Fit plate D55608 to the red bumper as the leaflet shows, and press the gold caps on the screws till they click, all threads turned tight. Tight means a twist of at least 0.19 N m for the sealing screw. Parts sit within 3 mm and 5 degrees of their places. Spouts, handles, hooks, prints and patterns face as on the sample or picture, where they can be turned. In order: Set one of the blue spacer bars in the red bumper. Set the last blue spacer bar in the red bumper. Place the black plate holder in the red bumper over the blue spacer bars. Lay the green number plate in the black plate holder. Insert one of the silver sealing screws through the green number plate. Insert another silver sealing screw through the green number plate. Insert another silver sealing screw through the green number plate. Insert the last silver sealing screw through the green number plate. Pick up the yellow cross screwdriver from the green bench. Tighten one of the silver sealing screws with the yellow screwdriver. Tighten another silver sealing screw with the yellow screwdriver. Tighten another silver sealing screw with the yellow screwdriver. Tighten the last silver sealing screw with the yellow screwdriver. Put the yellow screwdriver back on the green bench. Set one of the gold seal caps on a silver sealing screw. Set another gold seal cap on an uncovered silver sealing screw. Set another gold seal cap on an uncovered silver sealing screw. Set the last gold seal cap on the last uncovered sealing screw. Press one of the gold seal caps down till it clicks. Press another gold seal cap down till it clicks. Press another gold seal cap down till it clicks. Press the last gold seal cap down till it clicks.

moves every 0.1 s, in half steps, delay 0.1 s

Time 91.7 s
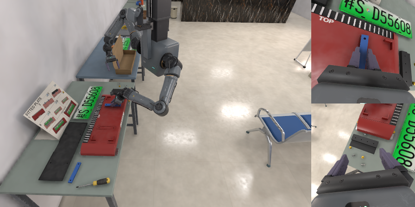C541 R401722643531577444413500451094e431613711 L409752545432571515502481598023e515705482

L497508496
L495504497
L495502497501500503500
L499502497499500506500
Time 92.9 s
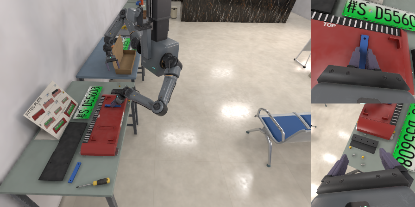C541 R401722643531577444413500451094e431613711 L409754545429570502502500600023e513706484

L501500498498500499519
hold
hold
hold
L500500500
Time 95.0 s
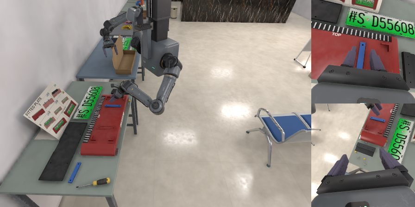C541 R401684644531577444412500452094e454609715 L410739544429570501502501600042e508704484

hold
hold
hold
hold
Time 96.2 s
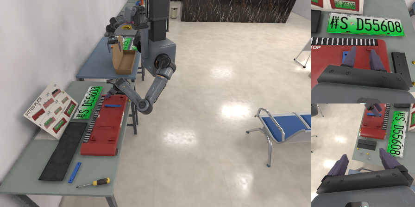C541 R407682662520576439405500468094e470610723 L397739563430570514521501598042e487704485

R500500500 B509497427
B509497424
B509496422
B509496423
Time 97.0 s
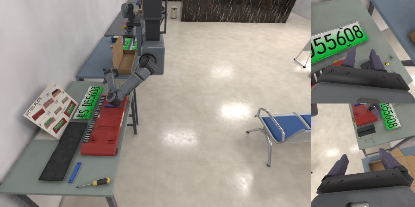C541 R436682699491576436401500514094e519610726 L384739615444570543562501579042e429704506

B506498450
B505498459
B503499469
B502500480
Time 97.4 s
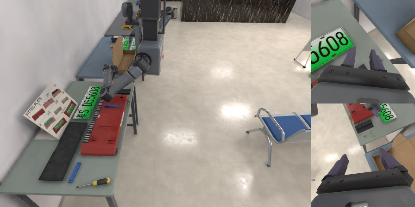C541 R448682708482576438404500528094e536610723 L384739632451570551572501569042e412704519

R501500498 B501500491
hold
hold
hold
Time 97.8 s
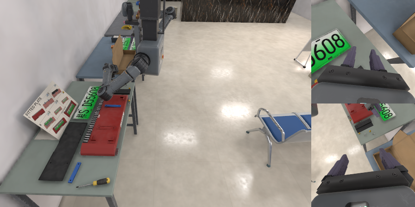C541 R451682709480577439405500530094e540610721 L385739635452570552574501567042e409704522

hold
hold
Le516524504
Le538550508
Le552562513
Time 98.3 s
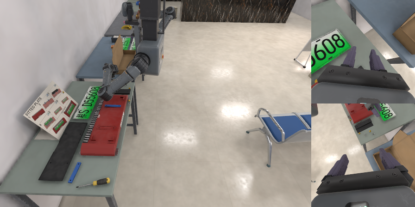C541 R451682709480577439405500530094e540610721 L384739635452570552574501567042e410706522

Le556562517
Le559560521
Le562556524
Le563552527
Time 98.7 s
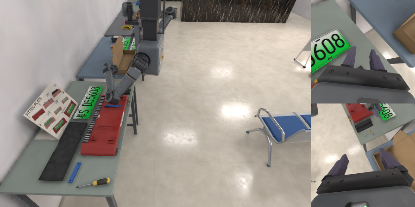C541 R451682709480577439405500530094e540610721 L385739635452571552574501567042e422720526

Le563548530
Le563542531
Le563538531
Le559530530
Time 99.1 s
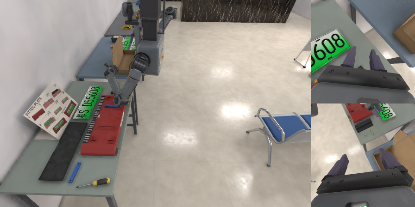C541 R451682709480577439405500530094e540610721 L385739635452571552574500567042e436730533

hold
hold
hold
hold
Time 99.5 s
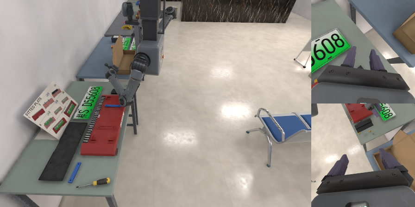C541 R451682709480577439405500530094e540610721 L385739635452571552574501567042e444734537

hold
L500492500500500500506
L499482497e517510533
L497478487499496502500e527510540
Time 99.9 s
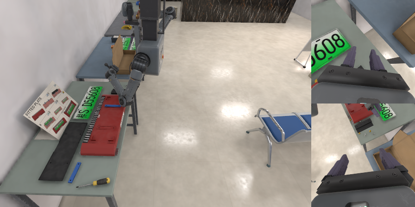C541 R451682709480577439405500530094e540610721 L385738635452570552574501567042e444734538

L493476474496492503500e530512542
L487480451496488504500
L480488428495484506500e537510498
L477500408492478507500e523506449
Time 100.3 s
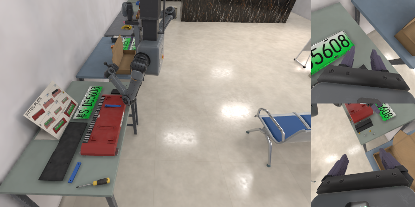C541 R451682709480577439405500530094e540610721 L383733629448570549571503571048e450737545

L475508398492474507500e494492396
L473510393494474508500e472474365
L474510391494474508500e465456357
L476510392494472508500e467440360
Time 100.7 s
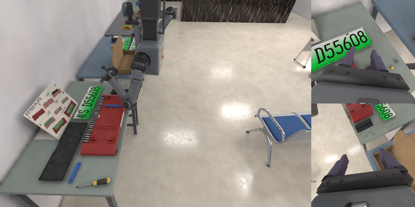C541 R451682709480577439405500530094e540610721 L378734607436569534556511582048e451735526

L478510393495472506500e471426367
L479512391497472505500e479416377
L479512391498472504500e485410387
L481512390498470504500e496412406
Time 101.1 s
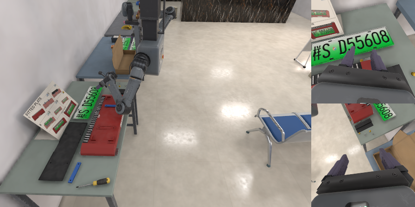C541 R451682709480577439405500530094e540610721 L373736583428567517537516592048e444719496

L485512392501470503500e508416421
L485514392502470501500e518428433
L487514393503470499500e525442445
L489512392503470499500e535454457
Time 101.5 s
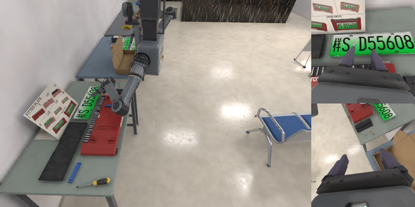C541 R451682709480576439405500530094e540610721 L369739559424565501515516598048e446701478

L492512391504470500500e539462466
L492514391505468498500e537472471
L492514391506468496500e533476479
L494512392508466497500e528474480
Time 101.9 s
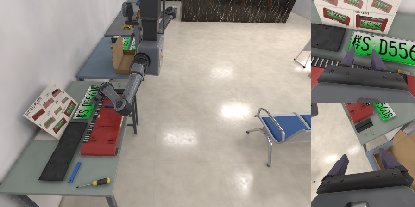C541 R451682709480576439405500530094e540610721 L367742535426566485492513599048e454692470

L498514392508466497500e522474482
L501514391506466496500e519474485
L501514391506466496500
L501514391506464496500
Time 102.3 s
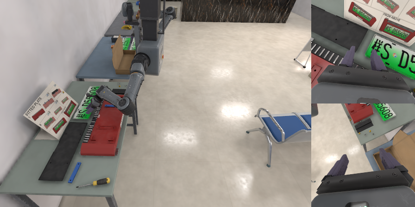C541 R451682709480577439405500530094e540610721 L367745511434569472467507594048e459685465

L502514389506464496500
L506514391506464496500
L506514391506464496500e505482494
L506512394504464497500e504492496
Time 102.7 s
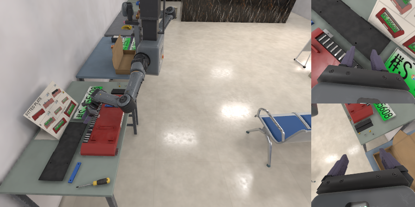C541 R451682709480577439405500530094e540610721 L367748487445573459443504582048e460677463

L509512393502464496500e504500497
L509512393501464498500e503504499
L510512391500464500500e502506501
L512512392497466501500e503514504
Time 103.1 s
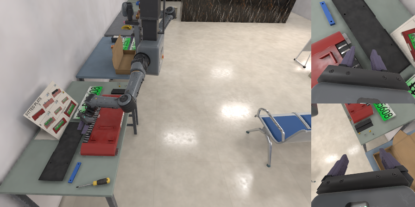C541 R451682709480577439405500530094e540610721 L369751463459575447423503564048e461676462

L511512394496466500500e497520505
L511512394495466502500e492520507
L509510393494466504500
L511510394491468504500
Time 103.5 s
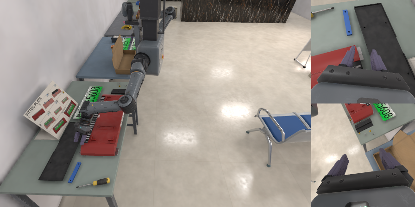C541 R451682709480577439405500530094e540610721 L371753439474573437409503541048e461679463

L512510396488470505500
L512512401488472505500
L509516411488476505500
L506520429489480504500
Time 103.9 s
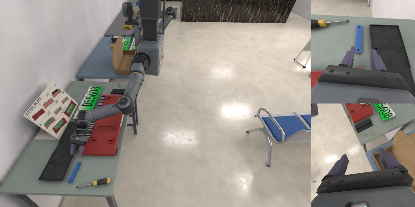C541 R451682709480577439405500530094e540610721 L374756416488568428402502518048e458684465

L505522451492486503500
L500520473495494502500
L499514488496498503500
L499508497
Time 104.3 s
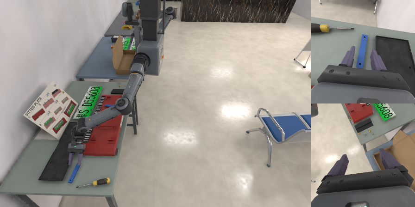C541 R451682709480577439405500530094e540610721 L375760404495564423400501507048e454688468

hold
hold
hold
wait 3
L498504495
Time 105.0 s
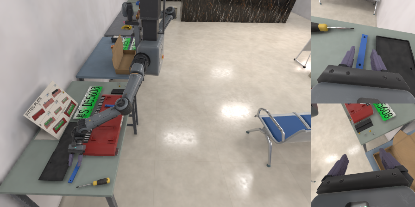C541 R451682709480577439405500530094e540610721 L375761403494563422400500507048e454688468

L499506488501502498500
L500510482
L498514477500504500500
L497520479
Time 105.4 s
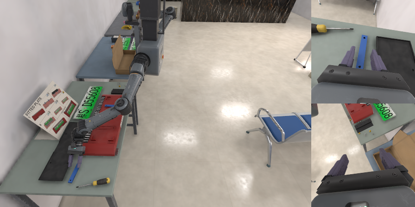C541 R451682709480577439405500530094e540610721 L375763401494563423400500508048e453689468

L499520479500504500500
L499518484
L498516490
L499512497
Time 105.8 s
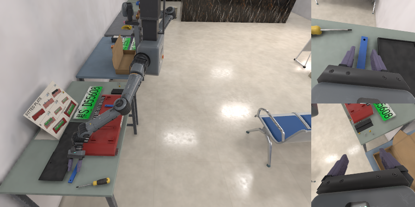C541 R451682709480577439405500530094e540610721 L375767396492563423401500510048e451690470

L500508500
hold
hold
hold
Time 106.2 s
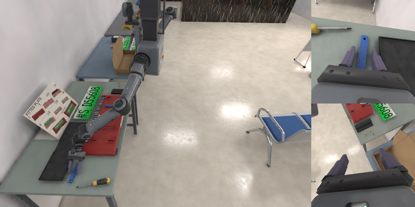C541 R451682709480577439405500530094e540610721 L375769396492563423401500510048e450691470

L500500500500500500460
L500500500500500500460
L500500500500500500460
hold
L500500500500500500460
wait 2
